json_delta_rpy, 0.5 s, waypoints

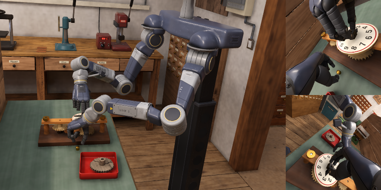R 485 -66 132, 0 0 -100, 21 98 0, 16, tips 15 30 125, 24 61 125, 6 61 125, -10 43 56, -22 41 51. L 543 41 58, 0 0 -100, -72 69 0, 15, tips 15 -26 125, 15 -69 125, 7 -44 74, -10 -41 66, -21 -39 60. Base. Camera 870 1187 777, -44 -81 -38, -89 45 9

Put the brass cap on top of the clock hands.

{"right": {"position": {"x": 0.2, "y": -0.2, "z": 25.7}, "rotation": {"roll": 0.0, "pitch": -0.1, "yaw": 0.3}, "grip": 0.40, "thumb": {"thumb_x": -0.1, "thumb_y": -13.7, "thumb_z": -0.1}, "index": {"index_x": -0.1, "index_y": 14.6, "index_z": -0.1}, "middle": {"middle_x": 0.0, "middle_y": 15.6, "middle_z": -0.1}, "ring": {"ring_x": 0.0, "ring_y": -2.0, "ring_z": 6.0}, "little": {"little_x": 0.0, "little_y": -2.0, "little_z": 5.0}}, "left": {"position": {"x": 1.9, "y": 1.0, "z": -27.0}, "rotation": {"roll": 0.1, "pitch": -0.1, "yaw": 0.4}, "grip": 0.09, "thumb": {"thumb_x": 0.1, "thumb_y": -4.4, "thumb_z": -0.7}, "index": {"index_x": 0.3, "index_y": 5.7, "index_z": -1.2}, "middle": {"middle_x": 0.0, "middle_y": -0.1, "middle_z": 0.0}, "ring": {"ring_x": 0.0, "ring_y": -0.1, "ring_z": -0.1}, "little": {"little_x": 0.3, "little_y": 0.1, "little_z": 0.1}}, "base": {"forward": 0.2, "left": 0.2, "turn_left": 0.0}}
